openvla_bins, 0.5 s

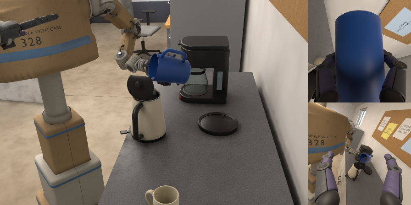R -340 -223 910, 44 -37 82, 83 -19 -53, 126, tips 0 -74 146, 0 74 147. L 68 -138 1328, 69 20 -70, 16 -98 -12, 100, tips 0 58 146, 0 -58 147. Camera 784, -4 -88 -46

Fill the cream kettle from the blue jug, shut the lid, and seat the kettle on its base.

128 128 128 128 128 128 255 128 128 128 128 128 128 124 123 124 134 140 104 173 128 128 128 128 128 128
